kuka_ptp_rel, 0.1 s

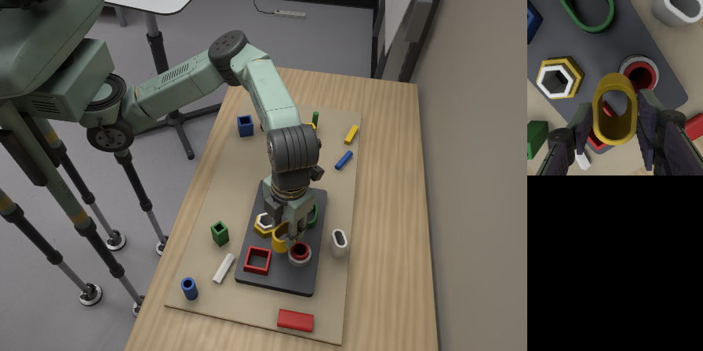R joints -23 116 82 86 64 99 -119, 702 -220 136, 1 0 -100, 79 -62 1, 39. Torso joints 588. Base. Camera 724 -618 820, -10 61 -79, 98 17 0

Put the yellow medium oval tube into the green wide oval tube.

PTP_REL {A1 -1.70, A2 -0.29, A3 -0.60, A4 0.12, A5 0.35, A6 0.30, A7 -4.06}
GRIP(31.2)
SET_torso({t1 -0.9})
